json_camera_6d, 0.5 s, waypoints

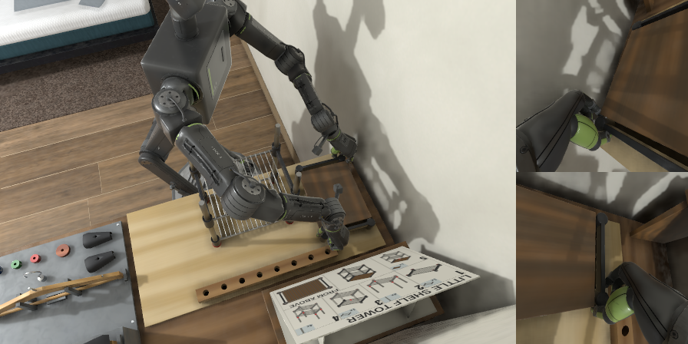R 233 224 1214, -39 38 84, 87 45 19, 17, tips 15 22 125, 15 65 125, 6 44 64, -10 41 57, -22 41 52. L 318 -48 1352, 5 39 92, -92 -35 19, 13, tips 15 -27 124, 15 -66 126, 6 -44 64, -10 -41 57, -22 -41 51. Base. Camera 1208, -1 -47 -88
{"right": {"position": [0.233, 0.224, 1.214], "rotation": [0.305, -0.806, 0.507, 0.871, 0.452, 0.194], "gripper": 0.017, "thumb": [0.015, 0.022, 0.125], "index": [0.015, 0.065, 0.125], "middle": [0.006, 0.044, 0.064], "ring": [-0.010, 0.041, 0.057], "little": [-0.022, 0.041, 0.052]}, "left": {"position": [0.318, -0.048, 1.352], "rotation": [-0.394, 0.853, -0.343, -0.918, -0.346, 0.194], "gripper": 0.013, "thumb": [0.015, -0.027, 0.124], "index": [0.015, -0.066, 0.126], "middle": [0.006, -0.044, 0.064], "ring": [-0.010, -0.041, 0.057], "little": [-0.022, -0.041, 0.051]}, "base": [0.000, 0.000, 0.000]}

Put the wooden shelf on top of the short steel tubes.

{"right": {"position": [0.232, 0.201, 1.171], "rotation": [0.305, -0.806, 0.507, 0.869, 0.454, 0.198], "gripper": 0.002, "thumb": [0.016, 0.035, 0.123], "index": [0.016, 0.054, 0.122], "middle": [0.006, 0.045, 0.062], "ring": [-0.011, 0.043, 0.056], "little": [-0.021, 0.041, 0.051]}, "left": {"position": [0.318, -0.072, 1.310], "rotation": [-0.394, 0.853, -0.343, -0.918, -0.346, 0.193], "gripper": 0.000, "thumb": [0.017, -0.036, 0.122], "index": [0.016, -0.057, 0.123], "middle": [0.006, -0.045, 0.062], "ring": [-0.010, -0.043, 0.056], "little": [-0.021, -0.041, 0.051]}, "base": [0.000, 0.000, 0.000]}
